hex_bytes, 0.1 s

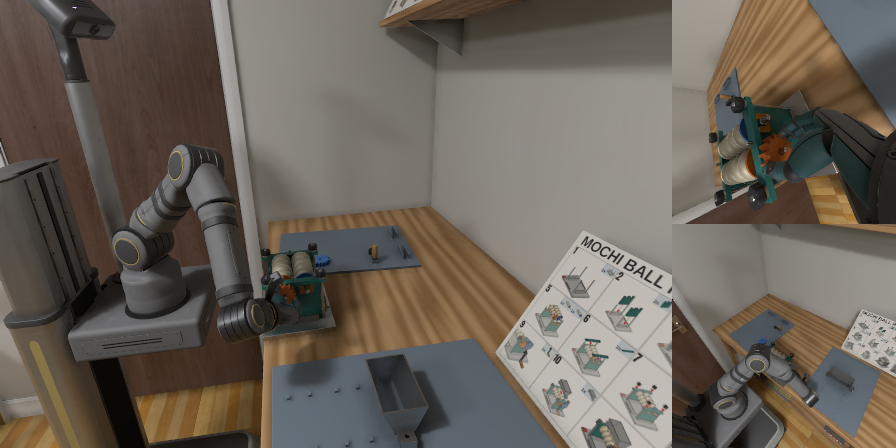R -136 464 761, -16 -1 99, 61 79 11, 36, tips 13 15 104, 19 63 105, 6 64 105. Base. Camera 1391, -2 37 93, 100 5 0

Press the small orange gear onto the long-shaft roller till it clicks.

80180F813800800800BE2800800800800800800800800800800800800
